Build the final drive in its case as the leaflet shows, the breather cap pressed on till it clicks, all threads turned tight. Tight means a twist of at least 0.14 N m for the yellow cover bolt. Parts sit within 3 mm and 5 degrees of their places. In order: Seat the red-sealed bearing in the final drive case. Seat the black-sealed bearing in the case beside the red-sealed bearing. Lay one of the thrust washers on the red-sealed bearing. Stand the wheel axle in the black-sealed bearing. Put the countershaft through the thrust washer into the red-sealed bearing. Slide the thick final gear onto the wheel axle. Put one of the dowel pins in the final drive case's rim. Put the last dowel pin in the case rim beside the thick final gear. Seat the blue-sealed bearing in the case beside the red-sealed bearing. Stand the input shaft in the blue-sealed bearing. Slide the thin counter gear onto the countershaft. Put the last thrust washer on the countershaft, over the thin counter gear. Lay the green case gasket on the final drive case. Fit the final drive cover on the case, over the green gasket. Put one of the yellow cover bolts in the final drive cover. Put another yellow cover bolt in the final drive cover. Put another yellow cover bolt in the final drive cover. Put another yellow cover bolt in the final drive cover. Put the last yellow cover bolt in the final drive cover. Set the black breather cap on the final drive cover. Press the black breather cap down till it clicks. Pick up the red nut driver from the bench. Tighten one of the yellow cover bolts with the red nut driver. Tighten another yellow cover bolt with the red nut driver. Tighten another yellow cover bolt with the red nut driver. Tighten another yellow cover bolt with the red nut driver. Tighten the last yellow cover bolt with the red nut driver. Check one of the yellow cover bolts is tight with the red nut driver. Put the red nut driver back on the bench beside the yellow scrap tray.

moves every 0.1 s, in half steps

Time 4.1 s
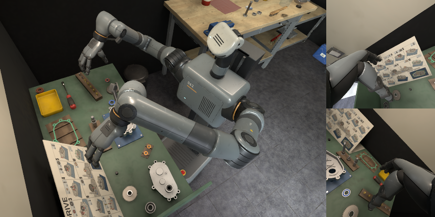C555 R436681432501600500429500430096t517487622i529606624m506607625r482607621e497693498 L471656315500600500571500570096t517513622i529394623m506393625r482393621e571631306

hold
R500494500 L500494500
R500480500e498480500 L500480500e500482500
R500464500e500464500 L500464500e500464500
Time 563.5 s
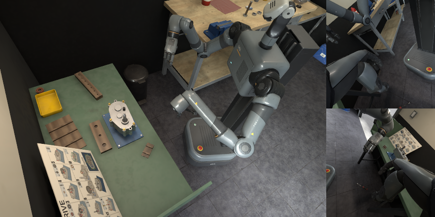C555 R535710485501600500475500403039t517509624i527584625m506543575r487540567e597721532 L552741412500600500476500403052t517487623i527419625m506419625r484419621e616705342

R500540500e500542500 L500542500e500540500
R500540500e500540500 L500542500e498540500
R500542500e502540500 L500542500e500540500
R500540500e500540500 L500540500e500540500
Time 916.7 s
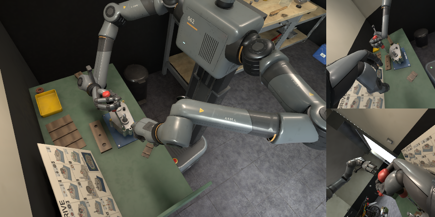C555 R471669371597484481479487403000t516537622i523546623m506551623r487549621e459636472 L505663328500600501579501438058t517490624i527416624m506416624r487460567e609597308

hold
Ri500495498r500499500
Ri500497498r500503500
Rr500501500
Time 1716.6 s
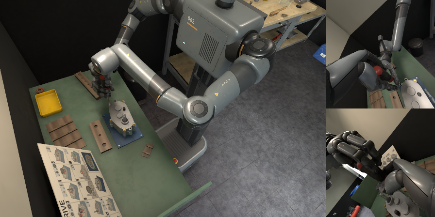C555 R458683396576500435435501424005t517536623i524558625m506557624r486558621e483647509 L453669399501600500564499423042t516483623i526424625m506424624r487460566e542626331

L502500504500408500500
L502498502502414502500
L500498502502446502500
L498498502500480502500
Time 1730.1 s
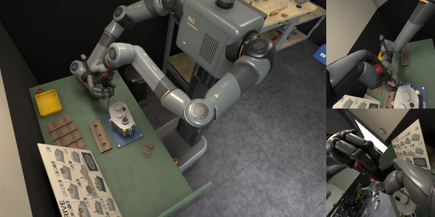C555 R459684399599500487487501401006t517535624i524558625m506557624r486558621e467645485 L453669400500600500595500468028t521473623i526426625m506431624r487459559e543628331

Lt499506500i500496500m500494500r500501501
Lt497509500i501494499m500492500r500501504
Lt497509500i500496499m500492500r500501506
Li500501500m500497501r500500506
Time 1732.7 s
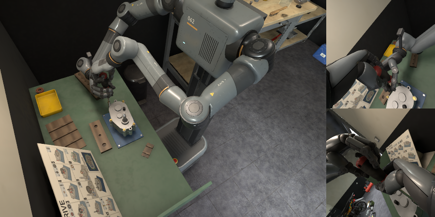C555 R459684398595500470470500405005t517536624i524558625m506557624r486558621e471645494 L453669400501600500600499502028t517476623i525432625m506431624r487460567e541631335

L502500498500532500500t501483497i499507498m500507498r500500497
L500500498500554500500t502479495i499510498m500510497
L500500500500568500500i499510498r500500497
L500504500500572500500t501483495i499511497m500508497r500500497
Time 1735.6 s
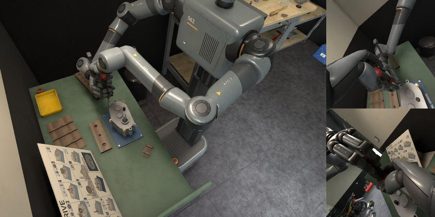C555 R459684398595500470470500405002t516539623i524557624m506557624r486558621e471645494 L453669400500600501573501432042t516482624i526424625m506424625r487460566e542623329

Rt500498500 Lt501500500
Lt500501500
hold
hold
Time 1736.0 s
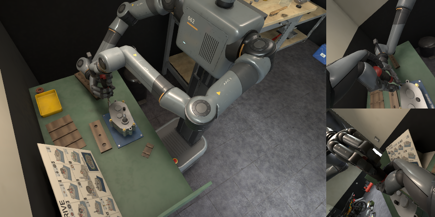C555 R459684398595500470470500405004t516537623i524557624m506557624r486558621e471645494 L453669400500600501573500432042t517483624i526424625m506424625r487460566e542623330

L502500500500470500500
L502500500500438500500
L502500502500428500500
L502500502500432500500
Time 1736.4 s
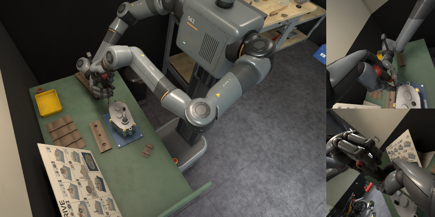C555 R459684398595500470470500405004t516537623i524557624m506557624r486558621e471645494 L454669400500600501593500462042t517483624i526424625m506424625r487460566e543626330

L500500502500456500500
hold
hold
hold
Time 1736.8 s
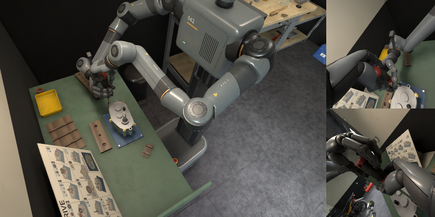C555 R459684398595500470470500405004t516537623i524557624m506557624r486558621e471645494 L453669400500600501598500481042t517483624i526424625m506424625r487460566e543628332

hold
hold
hold
hold
L500500500500478500500t500498500i500501500m500501500
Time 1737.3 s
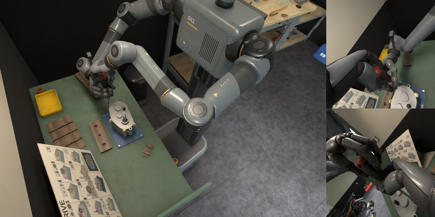C555 R459684398595500470470500405004t516537623i524557624m506557624r486558621e471645494 L453669400500600501598500481042t517483624i526424625m506424625r487460566e543628332

L502500500500462500500t501492499i500504499m500503499r500500499
L502500502500474500500t500495500i500505500m500505500r500500501
Lt500491500i499510500m500510500
L500500500498502500500t500491501i499510501m500511501r500500501
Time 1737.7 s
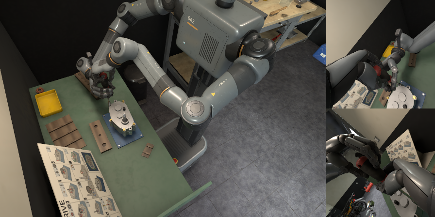C555 R459684398595500470470500405004t516537623i524557624m506557624r486558621e471645494 L454669400500600501600500499031t517477623i526429625m506429624r487460567e541630334

L500500498498508500500t500494499i500502499m500502499r500500499
L500500498500522500500t501486496i500503498m500503497r500500497
L500500500500538500500t502479493i500506497m500506496
L500498500500548500500t502482494i499509498r500500497
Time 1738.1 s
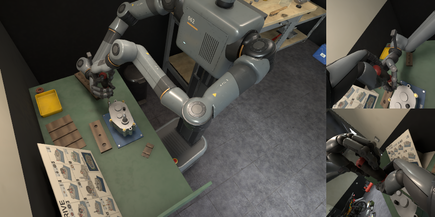C555 R459684398595500470470500405004t516537623i524557624m506557624r486558621e471645494 L453669400500600500598500482022t517470622i525431624m506432623r487460565e542628332

L502500500502552500500t501486496i499511498m500509498r500500497
L500500498502550500500t501487496i499510498r500500497
L498500498500542500500t500486496r500500497e501478490
L500500500500524502500t500484496i499510498m500507498r500500497
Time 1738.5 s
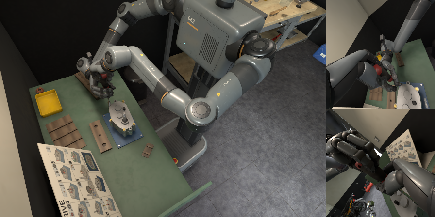C555 R459684398595500470470500405004t516536623i524557624m506557624r486558621e471645494 L454669400500600500586500449019t520469622i525432624m506435623r487460561e543624329

hold
L502500502502502500500t498484495r500499497
Rt500500501i500501501
L498502502500502500500
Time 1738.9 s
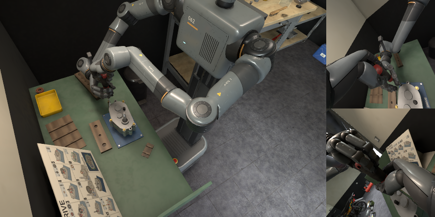C555 R459684398595500470470500405005t516536623i524557624m506557624r486558621e471645494 L454669400500600501584500446020t521470623i526431625m506435624r487459558e543624329

Lt496483494r500499499
Rt501501500 L500502502
Lt497486496i499509498m500505498
Lt499495499i500503499m500502499
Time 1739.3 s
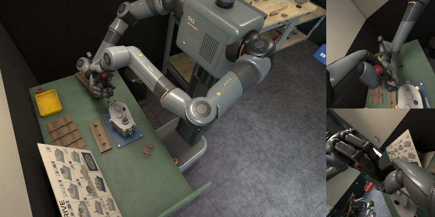C555 R459684398595500470470500405006t517535624i524558625m506557624r486558621e471645494 L454669400500600500584500446023t521472623i526430625m506434624r487458557e543624329

Lt500499500i500499500m500501500r500501500
Rt501501499 L498502500t501500500m500501500
Lt500500499i500498500m500500499
Lt500501500i500498500m500499500
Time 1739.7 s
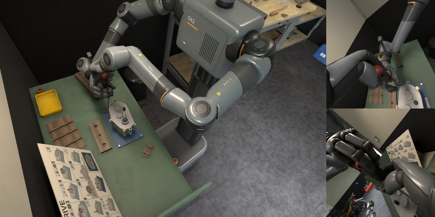C555 R459684398595500470470500405005t517536624i524558625m506557624r486558621e471645494 L453669400500600500584500446028t522474623i526429625m506431625r487459557e543624329

Lt498505500i500495500m500495500r500500502
Rt500501500 Lt496509500i500495500m500492500r500501505
Rt499500500 Lt495509500r500500506
Lt497505500i500499499m500496500r500501506
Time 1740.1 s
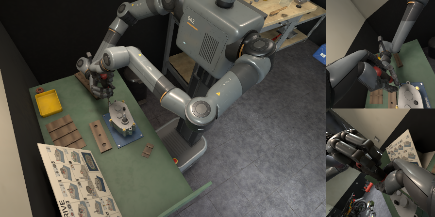C555 R459684398595500470470500405005t517537623i524558625m506557624r486558621e471645494 L453669400500600501584500445041t519481623i526423625m506424624r487460561e543624329

Lt498501500r500500505
Lm500501500
L500500500500492500500m500501500
L500500500500470500500r500500501
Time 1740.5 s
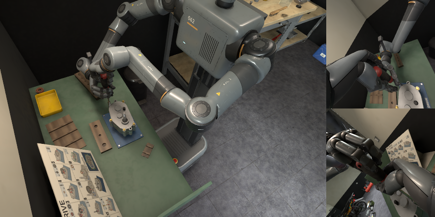C555 R459684398595500470470500405005t517536623i524558625m506557624r486558621e471645494 L453669400500600501585500448042t517482623i526424624m506424624r487460566e543624329

L502500500500452500500
L502500500500446500500
L502500500500454500500
L500500500500474500500
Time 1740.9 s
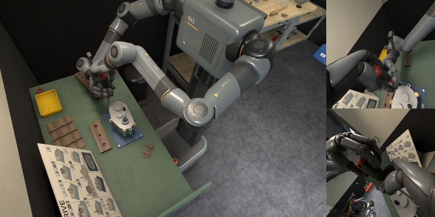C555 R459684398595500470470500405005t517536623i524558625m506557624r486558621e471645494 L453669400500600501598500481042t517482623i526424624m506424624r487460567e543628332

L500502500
hold
hold
Lt500496500i500504500m500504500
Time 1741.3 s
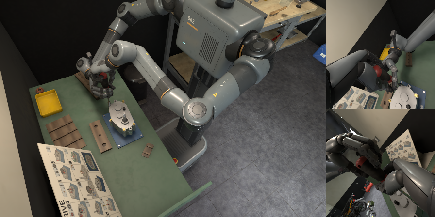C555 R459684398595500470470500405005t517536623i524558625m506557624r486558621e471645494 L453669400500600501599500485042t517482623i526424624m506424624r487460567e542628332

Lt500490500i499509500m500510500
Lt500489500i499511500m500511500
Lt500499500i500500501m500501500
Lt500495499i500501500m500501499r500500499
Lt501489497i500503499m500503498r500500497
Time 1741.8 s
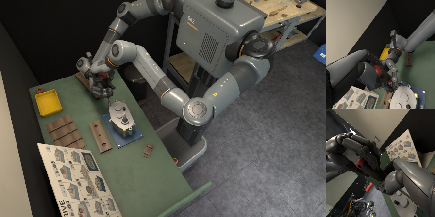C555 R459684398595500470470500405005t517536623i524558625m506557624r486558621e471645494 L453669400500600501599500484029t517476623i526430625m506431625r487460567e542628332

R500498500 L500498500t501485497i499507498m500506498
R500494500 L500494500t501488497m500506498r500500497
R500488500 L500488500t501486497i499508498m500508498r500500497
R502484500 L502482500i499509498r500500497
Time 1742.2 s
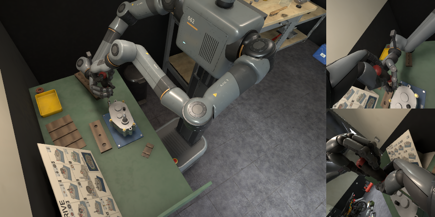C555 R459682398595500470470500405005t517536623i524558625m506557624r486558621e471645494 L453668400500600501599500484026t517473623i526430625m506432624r487460563e542628332

R502480500 L502478500m500508498r500500497
R502482500 L500478500r500500497
R500486500 L500484500
L500492500i499507498r500499497
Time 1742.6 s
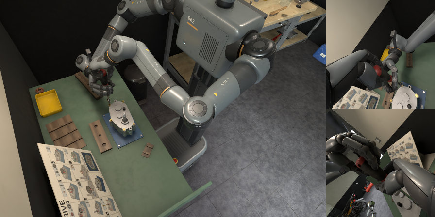C555 R459679398595500470470500405005t517536623i524558625m506557624r486558621e470643496 L453664400500600501599500484026t516474623i526431624m506432624r487460559e542626332

hold
hold
Lt502485496r500499499
R502498498 L502498498500498500500
R503498492 L503498492500494500500e500494496
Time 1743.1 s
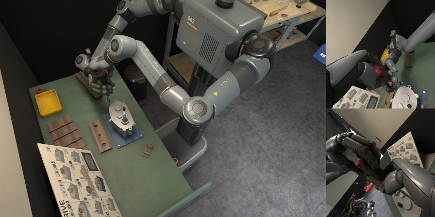C555 R459678398595500470470500405005t517536623i524558625m506557624r486558621e470643496 L453664400500600501599500485026t517474623i526431624m506432624r487458557e542626332

R503496484 L505496484500488500500
R506496476 L506494476500482500500
R506494468 L508492469500478500500
R509494463 L511494463500474500500
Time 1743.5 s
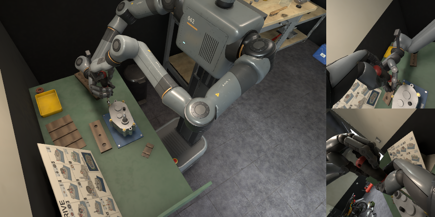C555 R460677393595500470470500405005t517536623i524558625m506557624r486558621e470644494 L455663395500600501600500497026t517474623i526431624m506432624r487458557e543626330

R511494459 L509494459500470500500
R511496455 L509496455500466500500
R510500453 L511498455500466500500
R509504455 L509504457498468498500
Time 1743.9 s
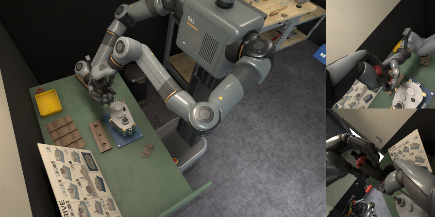C555 R462677383595500470470500405005t517536623i524558625m506557624r486558621e469646488 L457663385500600501598500522026t517474623i526431624m506432624r487458557e547627327

R509508461 L509508461498470498500
R506512468 L506512468500474500500e506502494
R506516474 L506514476500478500500
R505512480 L505512482498484500500
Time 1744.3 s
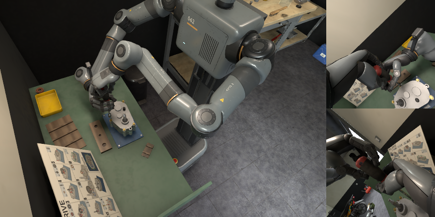C555 R464680376595500470470500405005t517536623i524558625m506557624r486558621e468649482 L458665378500600501591500541026t517474623i526431624m506432624r487458557e548628326

R503508488 L503508488498490500500
L502504494500494500500
hold
hold
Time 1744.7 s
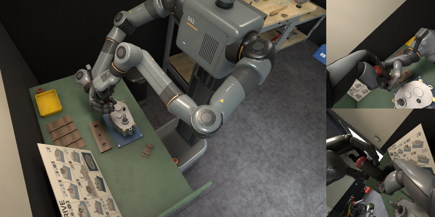C555 R464681374595500470470500405005t517536623i524558625m506557624r486558621e468649480 L459666376500600500589500546026t517474623i526431624m506432624r487458557e548629326

R504502504 L502502504
R504504504 L504504506
R502506504 L504504504
R502506502 L502504502500502500500
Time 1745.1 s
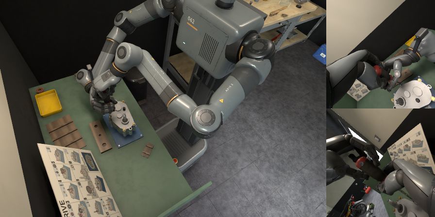C555 R464681375595500470470500405005t517536623i524558625m506557624r486558621e469650481 L459667377500600500589500546026t517474623i526431624m506432624r487458557e548629327

R502506500 L500504500500508500500
R500504498 L500504498500516500500
R500502498 L500502500500526500500
R500502500 L502502500500534500500i499508499m500507498r500499500
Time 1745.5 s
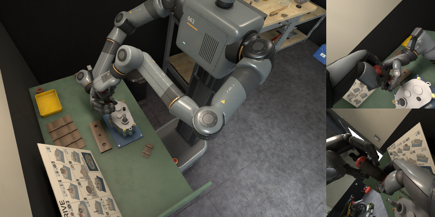C555 R465682375595500470470500405005t517536623i524558625m506557624r486558621e469650480 L459668377500600500594500535023t517472623i526431624m506433624r487458557e550629325

L502502500502536500500
R500502500 L502502498502536500500
L500504498500536500500m500508497
L500504500500536500500e513484485
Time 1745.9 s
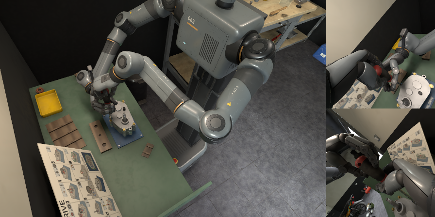C555 R465683375595500470470500405005t517536623i524558625m506557624r486558621e469650480 L459668377500600500600500508025t517473623i526431625m506433624r486457556e554628321

L500504500500536498500
R500502500 L500504500500538498500
L500504498502538500500
L500504498502536500500
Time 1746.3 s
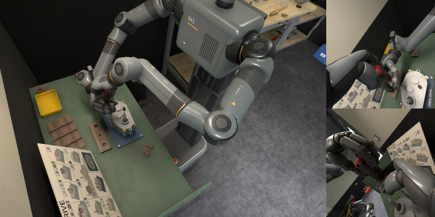C555 R465683375595500470470500405005t517536623i524558625m506557624r486558621e469650480 L459668377500600500598500479025t517474623i526431625m506433624r486457556e557624319

L500504498500536498500
L500504498500536498500
R498502500 L500504498500536500500
L500506498500536500500
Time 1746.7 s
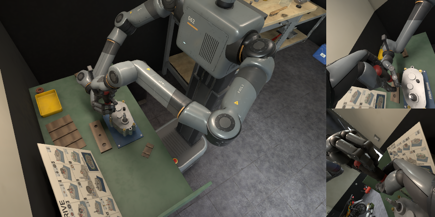C555 R465683375595500470470500405005t517536623i524558625m506557624r486558621e469650480 L459668377500600500589501454025t517474623i526431625m506433624r486457556e557621318

L500508498500536498500
R500502498 L500508498500536498500
L500508498500532498500
L498506500500528500500
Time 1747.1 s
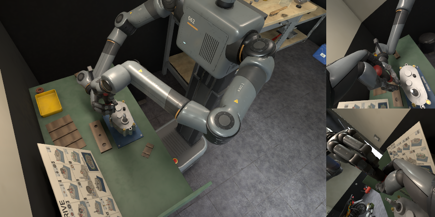C555 R465684375595500470470500405005t517536623i524558625m506557624r486558621e469650480 L460669377500600501573500432025t517474623i525431625m506433624r486457556e555620318

L500500502500516500500
hold
L502500500
hold
